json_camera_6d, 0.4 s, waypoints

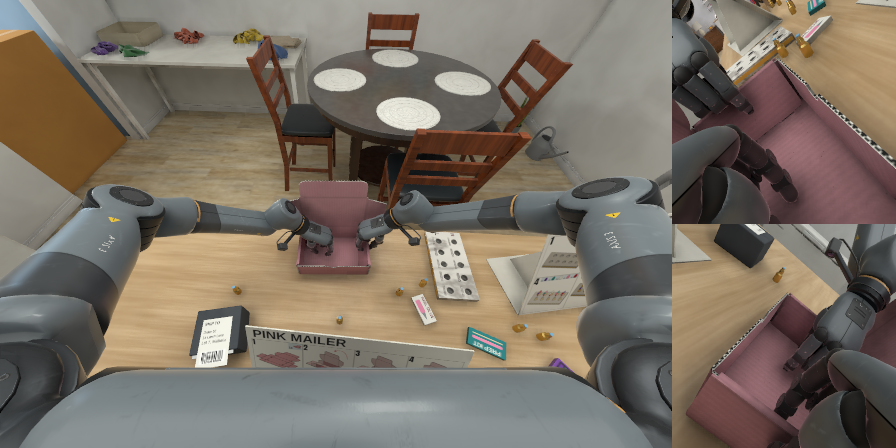R 105 76 763, -3 58 81, -100 -2 -2, 2, tips 17 36 122, 25 64 125, 6 44 70, -13 41 62. L -50 96 795, 0 58 81, -100 0 0, 10, tips 17 -28 124, 25 -65 125, 6 -44 75, -13 -40 67. Base. Head 0 54. Camera 721, 0 -58 -81
{"right": {"position": [0.105, 0.076, 0.763], "rotation": [-0.007, 0.814, -0.581, -0.999, -0.025, -0.022], "gripper": 0.002, "thumb": [0.017, 0.036, 0.122], "index": [0.025, 0.064, 0.125], "middle": [0.006, 0.044, 0.070], "ring": [-0.013, 0.041, 0.062]}, "left": {"position": [-0.050, 0.096, 0.795], "rotation": [0.001, 0.811, -0.585, -1.000, 0.002, 0.001], "gripper": 0.010, "thumb": [0.017, -0.028, 0.124], "index": [0.025, -0.065, 0.125], "middle": [0.006, -0.044, 0.075], "ring": [-0.013, -0.040, 0.067]}, "base": [0.000, 0.000, 0.000], "head": [0.000, 0.950]}

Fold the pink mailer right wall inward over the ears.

{"right": {"position": [0.108, 0.076, 0.766], "rotation": [-0.007, 0.812, -0.584, -0.960, -0.169, -0.224], "gripper": 0.000, "thumb": [0.019, 0.047, 0.118], "index": [0.024, 0.047, 0.119], "middle": [0.006, 0.044, 0.068], "ring": [-0.013, 0.041, 0.062]}, "left": {"position": [-0.052, 0.105, 0.804], "rotation": [0.000, 0.811, -0.585, -1.000, 0.003, 0.005], "gripper": 0.014, "thumb": [0.016, -0.025, 0.124], "index": [0.025, -0.066, 0.125], "middle": [0.006, -0.044, 0.075], "ring": [-0.013, -0.040, 0.067]}, "base": [0.000, 0.000, 0.000], "head": [-0.001, 0.949]}
